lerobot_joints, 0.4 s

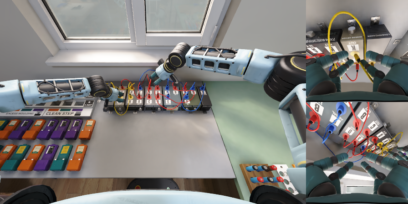R joints 97 25 -106 82 89 -48 -73, 605 -23 200, 37 34 -87, -67 74 1, 33, tips 19 -24 109, 19 25 109, -19 17 131, -19 -17 131. L joints 91 49 -117 100 61 -48 -31, 561 214 94, 44 -6 -90, 12 99 0, 32, tips 19 24 109, 19 -24 109, -19 -16 132, -19 15 131. Torso joints 724. Base. Head 0 53. Camera 129 1 635, 60 0 -80, 0 -100 0
{"right_j1.pos": 96.5, "right_j2.pos": 25.1, "right_j3.pos": -106.1, "right_j4.pos": 82.3, "right_j5.pos": 89.3, "right_j6.pos": -48.5, "right_j7.pos": -72.7, "right_grip.pos": 29, "right_thumb_x.pos": 18.6, "right_thumb_y.pos": -24.2, "right_thumb_z.pos": 109.1, "right_index_x.pos": 18.6, "right_index_y.pos": 24.6, "right_index_z.pos": 109.3, "right_middle_x.pos": -18.6, "right_middle_y.pos": 17.1, "right_middle_z.pos": 131.2, "right_ring_x.pos": -18.6, "right_ring_y.pos": -17.0, "right_ring_z.pos": 131.2, "left_j1.pos": 91.4, "left_j2.pos": 48.6, "left_j3.pos": -116.5, "left_j4.pos": 100.2, "left_j5.pos": 61.4, "left_j6.pos": -48.3, "left_j7.pos": -30.6, "left_grip.pos": 28, "left_thumb_x.pos": 18.6, "left_thumb_y.pos": 23.9, "left_thumb_z.pos": 109.2, "left_index_x.pos": 18.6, "left_index_y.pos": -24.1, "left_index_z.pos": 109.0, "left_middle_x.pos": -18.6, "left_middle_y.pos": -15.8, "left_middle_z.pos": 131.6, "left_ring_x.pos": -18.6, "left_ring_y.pos": 15.5, "left_ring_z.pos": 131.3, "t1.pos": 723.7, "forward.pos": 0.0, "left.pos": 0.0, "turn_left.pos": 0.0, "pan.pos": 0.0, "tilt.pos": 53.0}

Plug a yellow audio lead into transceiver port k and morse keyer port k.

{"right_j1.pos": 96.5, "right_j2.pos": 25.1, "right_j3.pos": -106.1, "right_j4.pos": 82.3, "right_j5.pos": 89.3, "right_j6.pos": -48.5, "right_j7.pos": -72.7, "right_grip.pos": 28, "right_thumb_x.pos": 18.6, "right_thumb_y.pos": -24.2, "right_thumb_z.pos": 109.3, "right_index_x.pos": 18.6, "right_index_y.pos": 23.8, "right_index_z.pos": 109.3, "right_middle_x.pos": -18.6, "right_middle_y.pos": 17.1, "right_middle_z.pos": 131.3, "right_ring_x.pos": -18.6, "right_ring_y.pos": -17.0, "right_ring_z.pos": 131.2, "left_j1.pos": 92.7, "left_j2.pos": 48.9, "left_j3.pos": -116.2, "left_j4.pos": 100.0, "left_j5.pos": 66.3, "left_j6.pos": -50.4, "left_j7.pos": -34.2, "left_grip.pos": 29, "left_thumb_x.pos": 18.6, "left_thumb_y.pos": 24.0, "left_thumb_z.pos": 109.3, "left_index_x.pos": 18.6, "left_index_y.pos": -24.3, "left_index_z.pos": 109.1, "left_middle_x.pos": -18.6, "left_middle_y.pos": -16.0, "left_middle_z.pos": 131.7, "left_ring_x.pos": -18.6, "left_ring_y.pos": 15.3, "left_ring_z.pos": 131.4, "t1.pos": 723.7, "forward.pos": 0.0, "left.pos": 0.0, "turn_left.pos": 0.0, "pan.pos": 0.1, "tilt.pos": 53.0}
